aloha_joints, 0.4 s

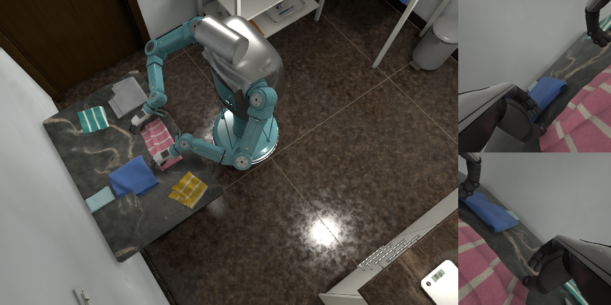R joints 62 36 -74 105 -1 -68 77, 615 -138 781, 38 0 -92, 92 0 38, 20, tips 15 29 124, 21 65 126, 4 64 125. L joints 51 25 -56 99 -1 -62 55, 628 91 782, 38 -5 -92, -91 13 -38, 20, tips 15 -29 124, 21 -64 126, 4 -65 125. Torso joints 207. Base. Camera 637 798 2409, -19 -31 -93, -81 58 -3
[0.883, 0.432, -0.972, 1.731, -0.023, -1.075, 0.959, 0.21, 0.015, -0.029, 0.124, 0.021, -0.064, 0.126, 0.004, -0.065, 0.125, 1.083, 0.623, -1.287, 1.826, -0.009, -1.180, 1.345, 0.21, 0.015, 0.029, 0.124, 0.021, 0.065, 0.126, 0.004, 0.064, 0.125, 0.207, 0.000, 0.000, 0.000]

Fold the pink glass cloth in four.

[0.896, 0.431, -0.962, 1.736, -0.024, -1.073, 0.954, 0.22, 0.015, -0.029, 0.124, 0.021, -0.065, 0.126, 0.004, -0.064, 0.125, 1.098, 0.625, -1.275, 1.830, -0.008, -1.179, 1.338, 0.21, 0.015, 0.030, 0.125, 0.021, 0.065, 0.126, 0.004, 0.064, 0.125, 0.207, 0.000, 0.000, 0.000]
